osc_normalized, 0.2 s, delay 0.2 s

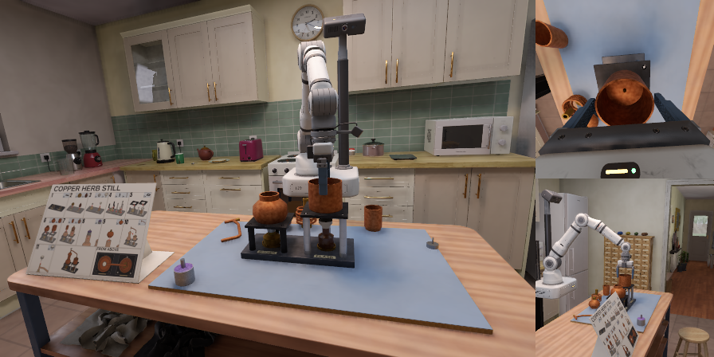R 608 121 219, 0 0 -100, 100 2 0, 105. Base. Camera 1360 196 402, -93 -30 -20, -29 95 -7

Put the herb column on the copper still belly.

[-0.005, 0.004, 0.135, 0.000, 0.000, 0.000, -0.91, 0.000, 0.000, 0.000]
